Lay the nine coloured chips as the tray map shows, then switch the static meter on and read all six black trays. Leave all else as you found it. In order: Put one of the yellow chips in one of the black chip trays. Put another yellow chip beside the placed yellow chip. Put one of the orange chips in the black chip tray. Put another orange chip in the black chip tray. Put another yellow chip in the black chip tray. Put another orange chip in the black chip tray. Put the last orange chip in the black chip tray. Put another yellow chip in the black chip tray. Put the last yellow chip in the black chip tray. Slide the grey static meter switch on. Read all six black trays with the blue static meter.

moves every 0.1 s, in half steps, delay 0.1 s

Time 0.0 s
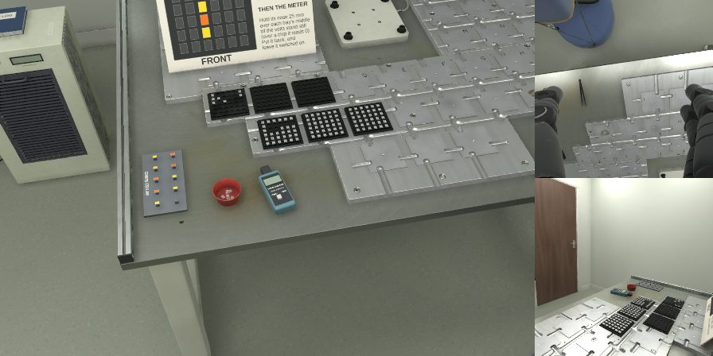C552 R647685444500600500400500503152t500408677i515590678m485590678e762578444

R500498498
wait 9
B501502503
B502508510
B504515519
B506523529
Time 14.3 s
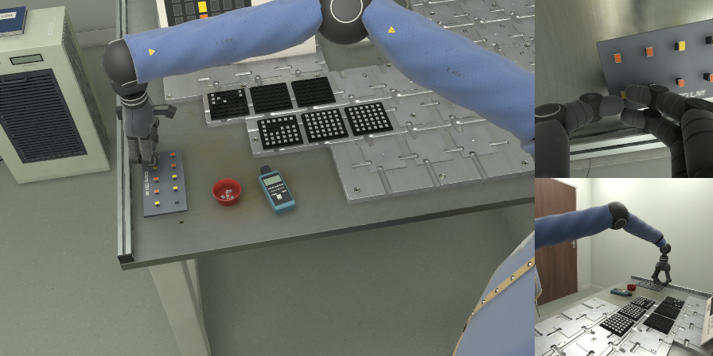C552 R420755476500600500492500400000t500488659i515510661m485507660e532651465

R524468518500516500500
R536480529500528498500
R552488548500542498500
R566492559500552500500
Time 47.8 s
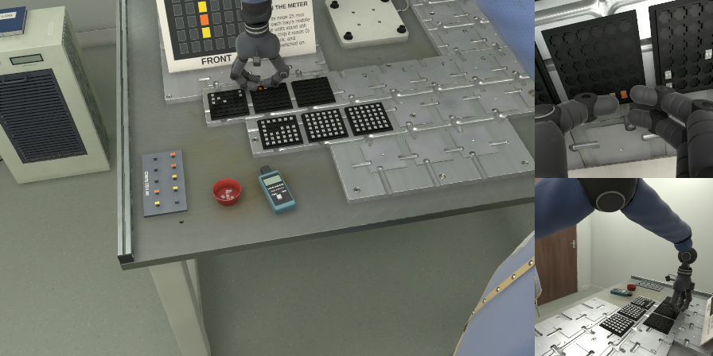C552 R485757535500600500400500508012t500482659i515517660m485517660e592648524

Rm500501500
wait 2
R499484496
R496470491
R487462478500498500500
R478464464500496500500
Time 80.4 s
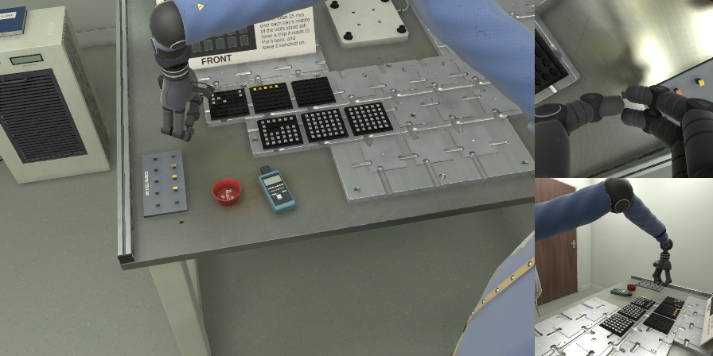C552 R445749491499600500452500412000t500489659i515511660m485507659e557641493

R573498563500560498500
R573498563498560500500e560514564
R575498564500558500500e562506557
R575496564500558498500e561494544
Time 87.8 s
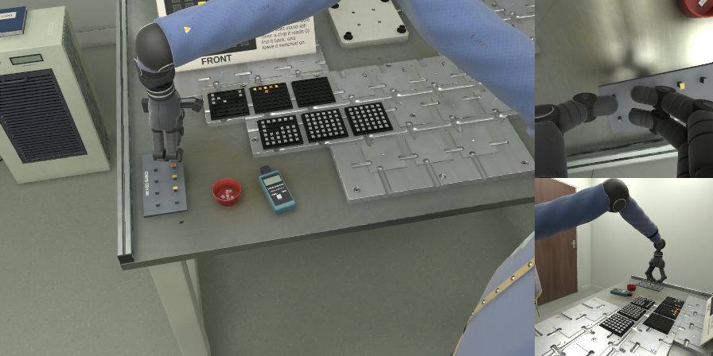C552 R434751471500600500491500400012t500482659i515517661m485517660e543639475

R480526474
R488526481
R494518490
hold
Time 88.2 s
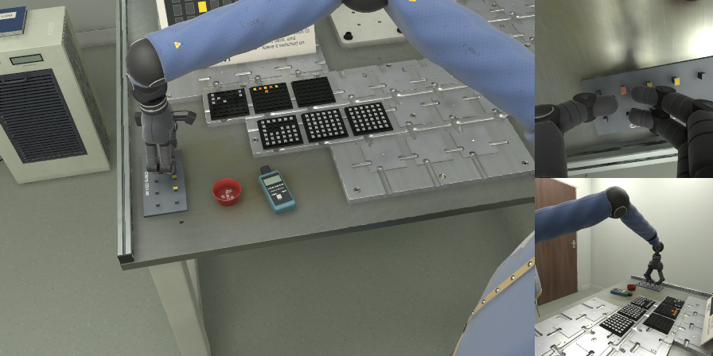C552 R431756467500600500492500400012t500482659i515517661m485517660e540643473

R500500498
hold
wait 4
R502498499
hold
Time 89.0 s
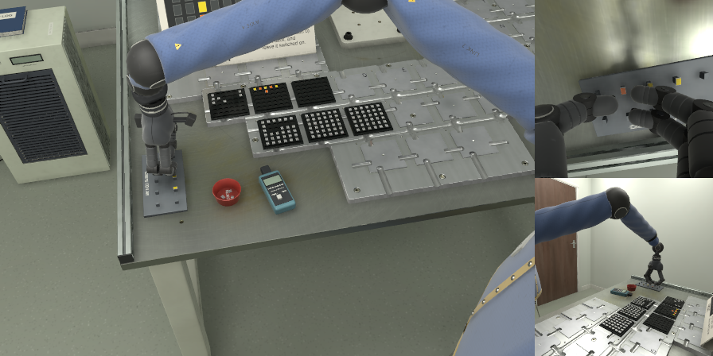C552 R431757467500600500492500400012t500482659i515517661m485517660e540644474

hold
hold
R501506496
R502514499
R502512499
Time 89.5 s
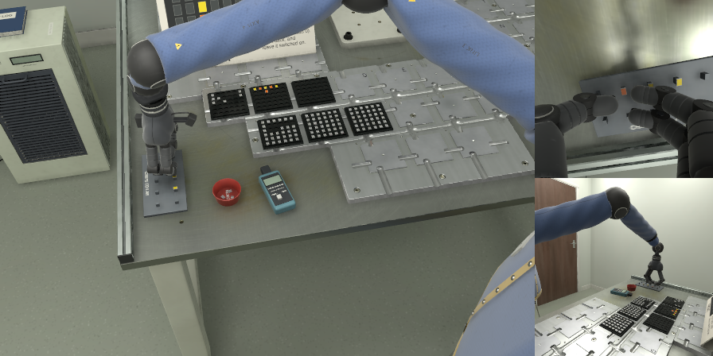C552 R431758467500600500492500400012t500482659i515517661m485517660e540645474

R500504498
hold
R501498496
hold
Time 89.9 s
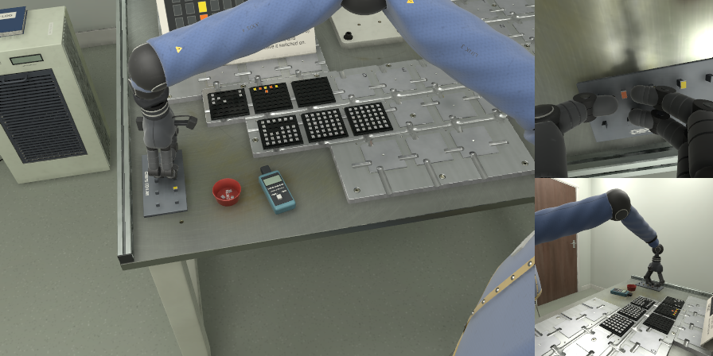C552 R431759467500600500492500400012t500482659i515517661m485517660e540645474

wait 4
Rt500506500i500494500m500495500
hold
Rm500495500
Rt500504500i500494500m500495500
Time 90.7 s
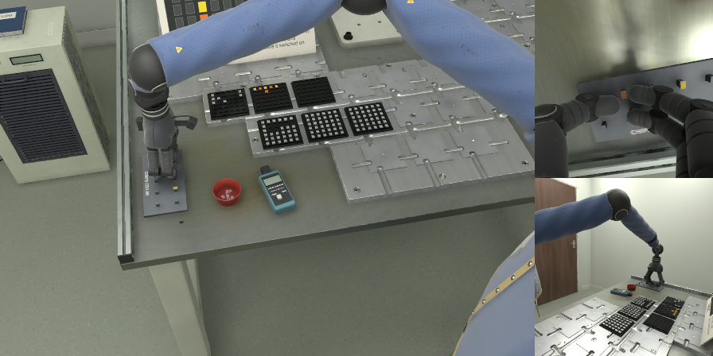C552 R431759467500600500492500400003t500487659i515512661m485513660e540645474

Rt500503500m500495500
Rt500504500m500495500
Rt500500499i500498498m500500499
hold
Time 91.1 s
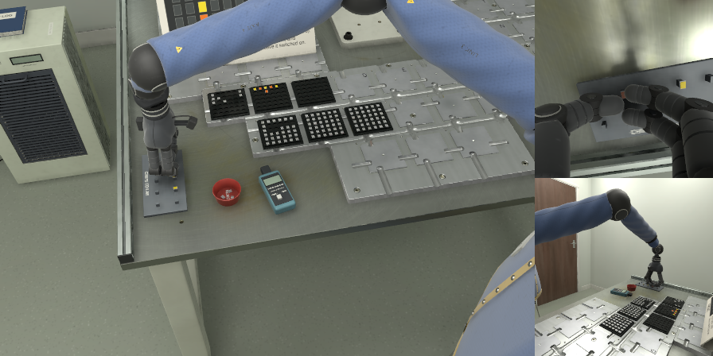C552 R431759467500600500492500400000t500489660i515510662m485507660e540645474

hold
hold
hold
R502488499
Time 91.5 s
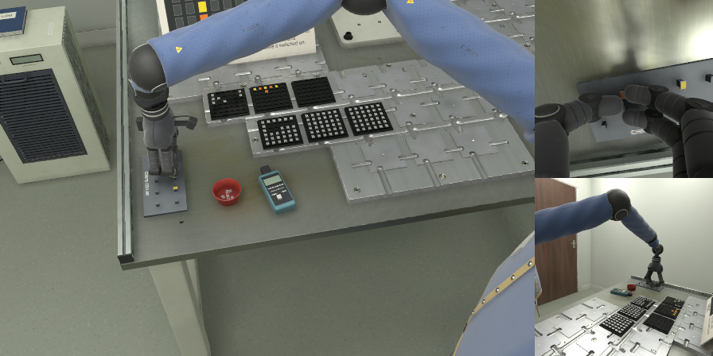C552 R431759467500600500492500400000t500487659i515509660m485509659e540645474

R504480501
R509468504
R514460510500502500500
R519462515500512500500
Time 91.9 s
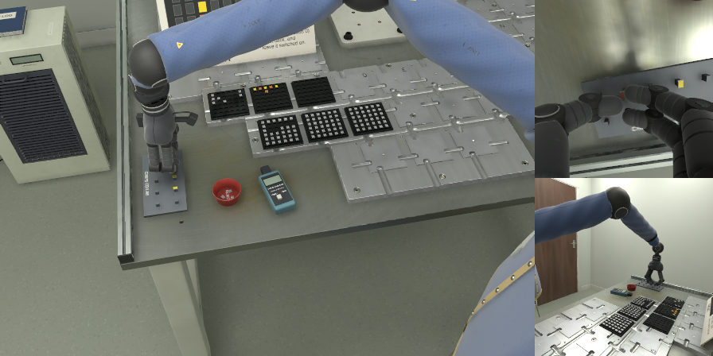C552 R433754469500600500491500400000t500487659i515509660m485509659e542642475

R527474523500522500500
R542484537500536500500e531496541
R557488551500548500500
R569492562500556498500
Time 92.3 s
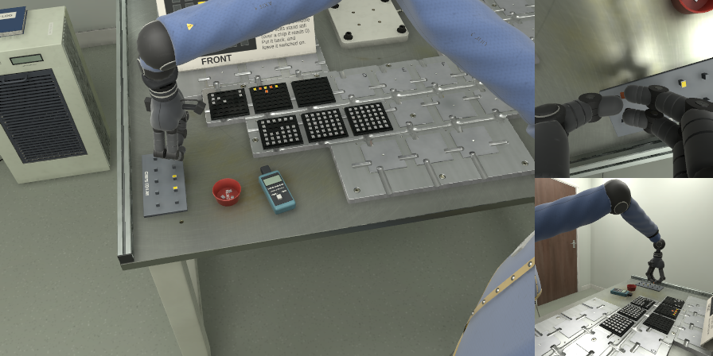C552 R439750475499600500471500404000t500487659i515509660m485509659e551639485

R573496565500558498500
R573498565500560498500
R573498565500560498500e562512567
R573498565500560500500e561506560
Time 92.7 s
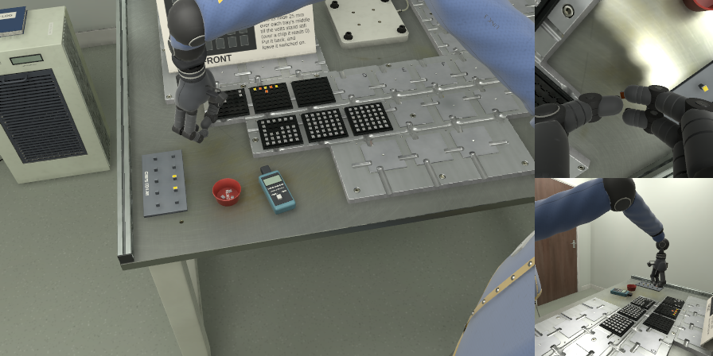C552 R454750490500600500434500425000t500487659i515509660m485509659e564641501

R573496565500560500500e562492548
R574496568500558498500e561494544
R573496565500558498500e563506546
R573498565500560500500e564516551
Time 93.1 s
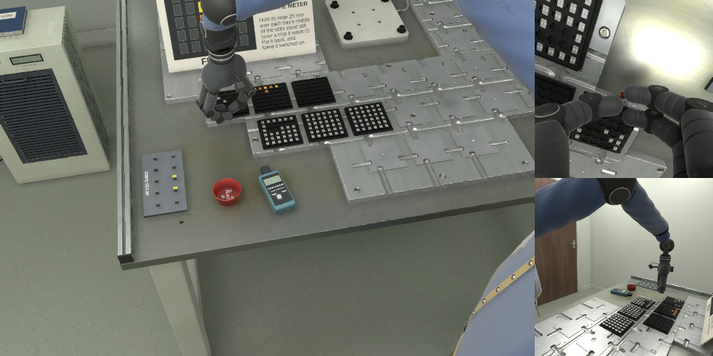C552 R470749504500600501408500460000t500487659i515509660m485509659e579640512

R571498565499558498500e563516546
R560498556500550498500t500502499i500499500m500499500e550504531
R548500541500538498500e537492515
R535502527500526500500e526494511
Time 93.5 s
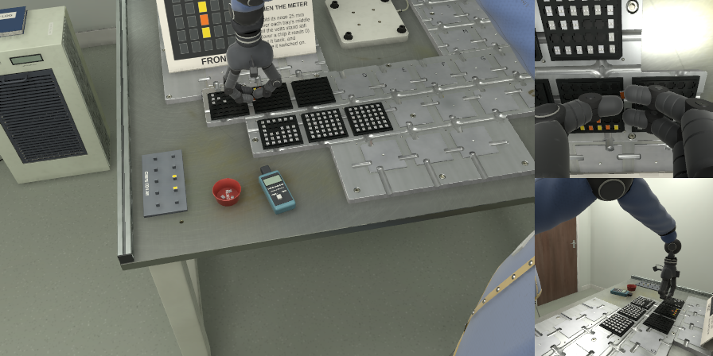C552 R483750518500600500400500499000t500488659i515510661m485509659e592640520

R527504523500516500500
R525518523
R524528520
R518526513
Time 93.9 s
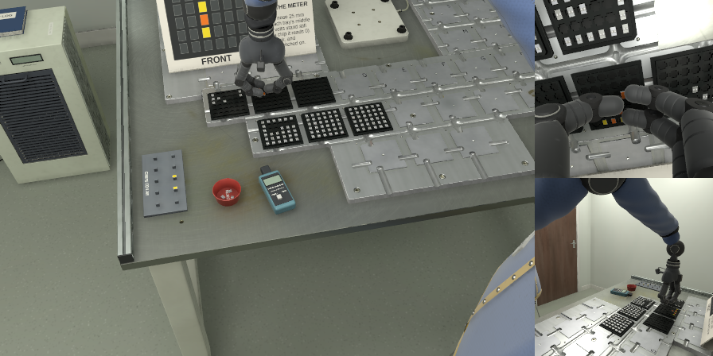C552 R489753523500600500400500509000t500488659i515510661m485509659e597641523

R507516504
R500506498
R501500496
hold
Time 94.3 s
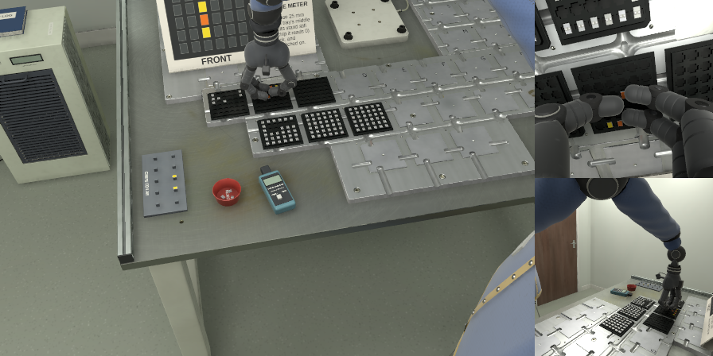C552 R491757525500600500400500509000t500488659i515510661m485509659e597643524

hold
hold
R499500498i500497498
R499504498
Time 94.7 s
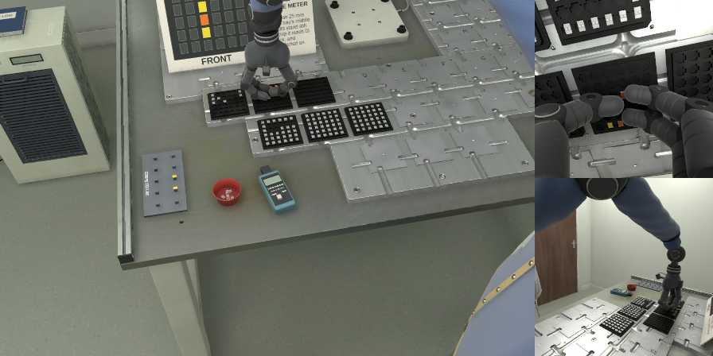C552 R491757525500600500400500509000t500488659i515510661m485509659e597643524

hold
hold
hold
hold
hold
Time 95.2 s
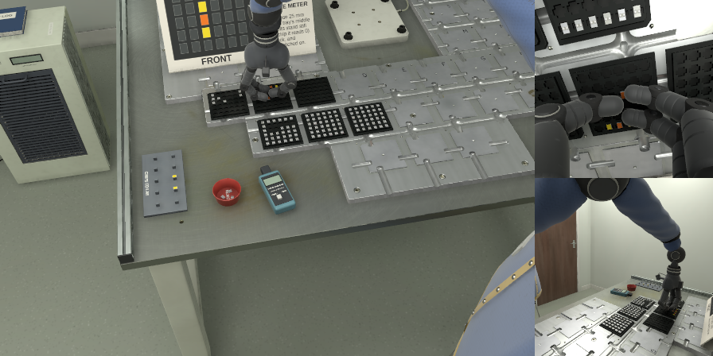C552 R491758525500600500400500509000t500488659i515510661m485509659e597643524

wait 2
Rt500501500i500499499
Rt500501500i500499500
Rt500498500i500502500m500502500
Rt500497500i500503500m500503500
Rt500495500i500505500m500505500
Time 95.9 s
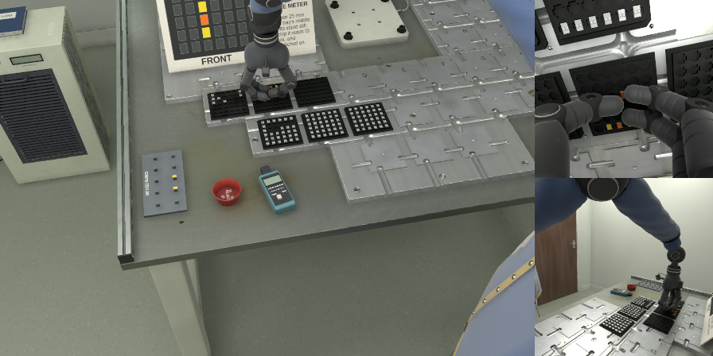C552 R491758525500600500400500509000t500487659i515510661m485509659e597643524

Rt500495500i500506500m500507501
hold
Ri500503499
hold
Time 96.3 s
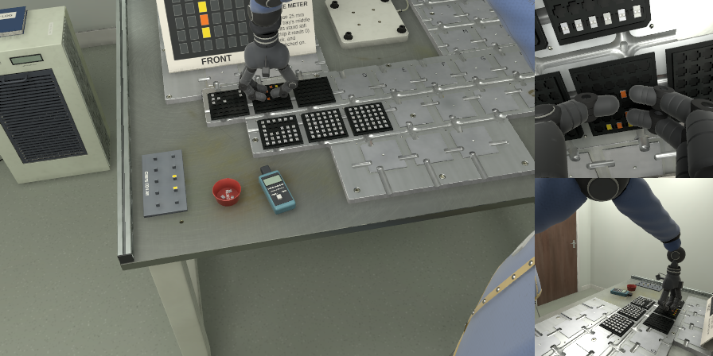C552 R491758525500600500400500509011t500482659i515516661m485516660e597643524

hold
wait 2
R499484496
R496472493
R488464483500498500500
